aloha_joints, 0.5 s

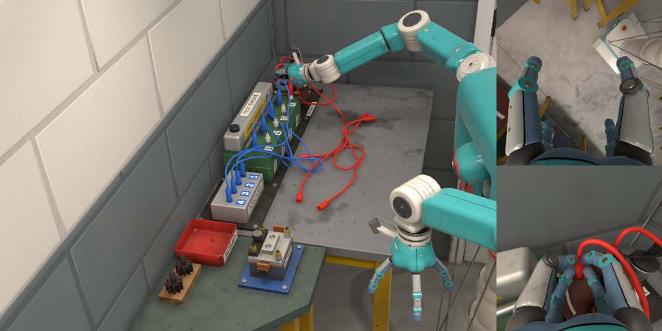R joints 55 88 -76 80 14 -36 -123, 584 -708 932, 75 -55 -37, -63 -41 -65, 14, tips 0 -11 122, 11 0 122, 0 16 124, -15 0 123. L joints 120 97 -111 132 -71 78 -39, 328 345 985, 0 0 -100, -1 -100 0, 126, tips 0 73 123, 73 0 123, 0 -73 123, -73 0 123. Torso joints 387. Base. Camera 528 1243 1881, 8 -83 -55, -100 -4 -9
[2.097, 1.690, -1.931, 2.309, -1.241, 1.361, -0.676, 1.00, 0.000, 0.073, 0.123, 0.073, 0.000, 0.123, 0.000, -0.073, 0.123, -0.073, 0.000, 0.123, 0.969, 1.533, -1.319, 1.391, 0.253, -0.626, -2.155, 0.11, 0.000, -0.011, 0.122, 0.011, 0.000, 0.122, 0.000, 0.016, 0.124, -0.015, 0.000, 0.123, 0.387, 0.000, 0.000, 0.000]

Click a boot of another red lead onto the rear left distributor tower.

[2.096, 1.694, -1.932, 2.312, -1.243, 1.360, -0.677, 1.00, 0.000, 0.073, 0.123, 0.073, 0.000, 0.123, 0.000, -0.073, 0.123, -0.073, 0.000, 0.123, 0.983, 1.609, -1.311, 1.508, 0.277, -0.678, -2.166, 0.34, 0.000, -0.027, 0.123, 0.028, 0.000, 0.123, 0.000, 0.030, 0.123, -0.028, 0.000, 0.123, 0.387, 0.000, 0.000, 0.000]
